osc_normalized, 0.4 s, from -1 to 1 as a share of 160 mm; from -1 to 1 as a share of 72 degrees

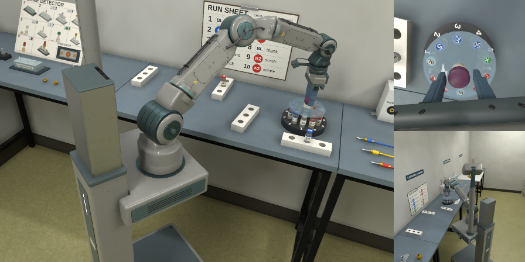R 692 -70 968, 0 0 -100, 59 81 0, 46. Base. Camera -390 -806 1651, 49 66 -57, 82 -56 5

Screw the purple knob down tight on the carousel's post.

[-0.001, -0.002, 0.000, -0.001, 0.000, 0.004, 0.89, 0.000, 0.000, 0.000]
